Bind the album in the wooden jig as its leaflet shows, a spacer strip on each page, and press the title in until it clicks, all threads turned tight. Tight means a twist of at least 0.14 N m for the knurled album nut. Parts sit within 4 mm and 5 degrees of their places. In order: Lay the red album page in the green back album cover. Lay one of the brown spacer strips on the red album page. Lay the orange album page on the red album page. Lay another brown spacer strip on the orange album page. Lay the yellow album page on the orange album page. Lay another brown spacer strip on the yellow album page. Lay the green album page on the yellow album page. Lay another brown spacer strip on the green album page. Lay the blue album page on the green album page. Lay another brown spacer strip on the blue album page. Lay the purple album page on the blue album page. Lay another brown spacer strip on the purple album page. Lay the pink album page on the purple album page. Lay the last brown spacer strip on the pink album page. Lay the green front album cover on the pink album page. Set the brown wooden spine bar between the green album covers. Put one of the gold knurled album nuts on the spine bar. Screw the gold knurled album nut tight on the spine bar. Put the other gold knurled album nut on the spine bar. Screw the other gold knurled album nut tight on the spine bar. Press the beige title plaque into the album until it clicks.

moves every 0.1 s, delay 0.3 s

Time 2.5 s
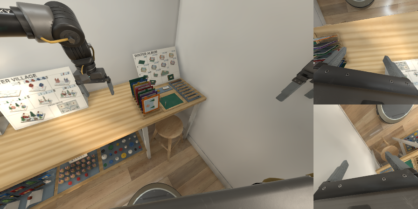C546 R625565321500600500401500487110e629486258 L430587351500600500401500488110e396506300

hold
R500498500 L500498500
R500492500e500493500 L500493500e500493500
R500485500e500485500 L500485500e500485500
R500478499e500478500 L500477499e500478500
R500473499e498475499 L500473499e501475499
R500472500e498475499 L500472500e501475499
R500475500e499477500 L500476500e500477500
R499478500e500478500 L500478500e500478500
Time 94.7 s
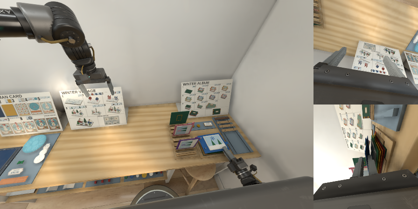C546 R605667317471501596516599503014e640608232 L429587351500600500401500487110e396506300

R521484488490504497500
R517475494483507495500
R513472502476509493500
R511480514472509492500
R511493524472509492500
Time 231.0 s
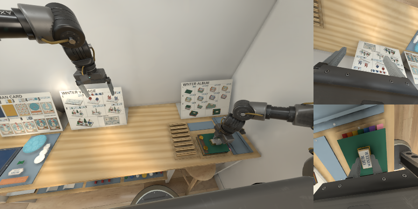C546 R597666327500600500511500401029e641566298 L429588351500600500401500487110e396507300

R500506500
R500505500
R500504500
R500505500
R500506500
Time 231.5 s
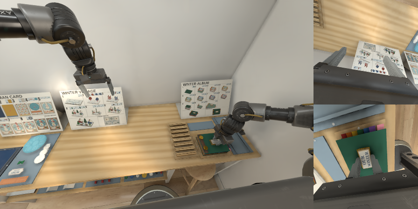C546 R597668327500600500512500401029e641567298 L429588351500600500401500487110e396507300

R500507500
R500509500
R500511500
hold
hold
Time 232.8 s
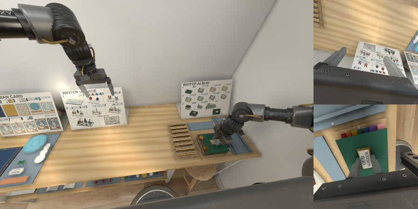C546 R597669327500600501512501401029e641567298 L430588351500600500401500487110e396507300

hold
hold
R499497500
R499487500
R500475500
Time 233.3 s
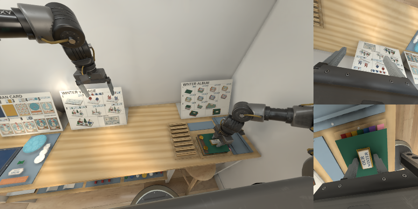C546 R597668327500600500512500401046e640567298 L429587351500600500401500487110e396507300

R502460497
R504451494
R506449490e512474485
R507455489e510477486
R506467492e508482488
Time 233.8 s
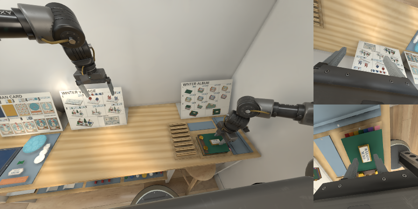C546 R598654325500600500512500401046e644560294 L429588351500600500401500487110e396507300

R504481495e504488493
R502491497e502493497
Re500493500
R500498499
hold
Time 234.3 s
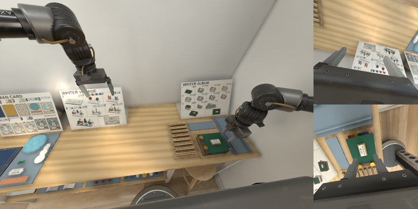C546 R600639322500600500512500401046e647552289 L429587351500600500401500487110e396507300

hold
hold
hold
hold
hold
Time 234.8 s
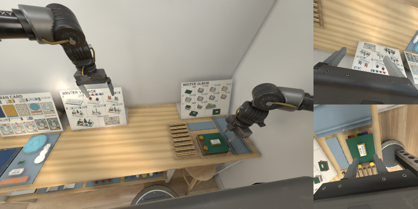C546 R601639322500600500512500401046e647552289 L429588351500600500401500488110e396507300

hold
hold
hold
hold
hold
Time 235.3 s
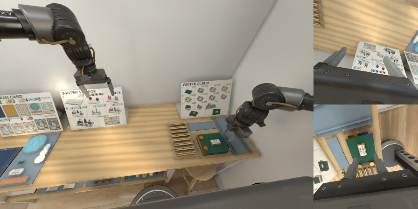C546 R600639322500600500512500401046e647552289 L429588351500600500401500487110e396507300

done
